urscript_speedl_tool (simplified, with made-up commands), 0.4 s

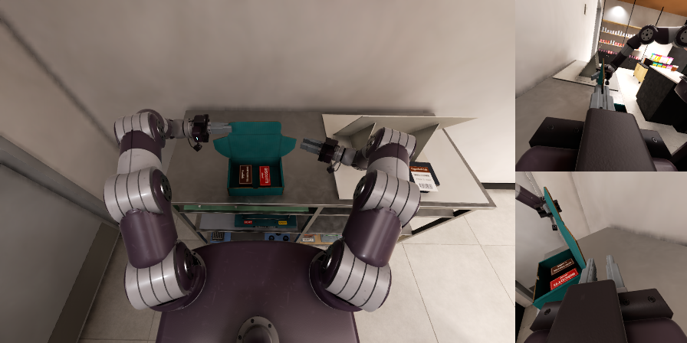R 196 638 552, -88 10 46, 47 7 88, 22. L -106 528 531, 100 0 3, 3 0 -100, 2. Base. Head 0 57. Camera 781, 0 84 54, 100 0 0

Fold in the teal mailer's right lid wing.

right: speedl(in_tool([0.007, -0.006, 0.100, 0.32, 0.20, -0.15]), a=5)
right: rq_move(206)
left: speedl(in_tool([0.000, 0.000, 0.001, 0.00, 0.00, 0.00]), a=5)
left: rq_move(255)
set_base([0.000, 0.000, 0.000])
set_head([0.00, 0.00])
